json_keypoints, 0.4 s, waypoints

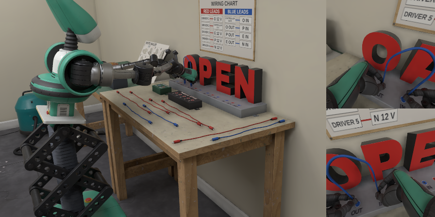R 781 89 86, 35 60 -72, 86 -51 0, 0, tips 15 37 124, 17 54 125, 6 44 68, -10 40 61, -21 39 55. L 780 176 86, 45 -55 -70, -78 -63 0, 0, tips 15 -39 125, 16 -56 126, 6 -44 69, -10 -40 61, -21 -40 55. Base. Camera -242 -1660 578, 40 86 -31, 89 -44 -6
{"right": {"points": [738.4, 17.2, 172.1, 772.1, 94.4, 86.0, 789.3, 84.2, 85.9], "thumb": [15.3, 36.8, 123.9], "index": [16.8, 54.5, 125.3], "middle": [6.4, 43.8, 68.2], "ring": [-9.8, 40.1, 60.7], "little": [-21.2, 39.2, 54.9]}, "left": {"points": [726.2, 242.6, 170.5, 771.9, 170.0, 85.9, 787.4, 182.6, 85.9], "thumb": [15.1, -39.0, 124.9], "index": [15.9, -56.4, 125.8], "middle": [6.3, -44.0, 68.6], "ring": [-9.7, -39.9, 60.8], "little": [-21.1, -39.5, 55.1]}, "base": [0.0, 0.0, 0.000]}

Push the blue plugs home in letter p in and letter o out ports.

{"right": {"points": [739.7, 18.3, 167.7, 773.3, 95.6, 81.7, 790.6, 85.3, 81.6], "thumb": [16.0, 43.4, 121.8], "index": [17.2, 46.7, 123.2], "middle": [6.4, 43.9, 64.2], "ring": [-9.7, 41.0, 57.8], "little": [-21.1, 40.4, 52.3]}, "left": {"points": [726.5, 242.7, 165.8, 772.1, 170.2, 81.1, 787.7, 182.7, 81.2], "thumb": [16.1, -49.1, 121.9], "index": [17.1, -48.1, 123.2], "middle": [6.3, -44.1, 64.8], "ring": [-9.7, -39.9, 58.6], "little": [-21.2, -40.5, 52.5]}, "base": [0.2, -0.1, 0.000]}
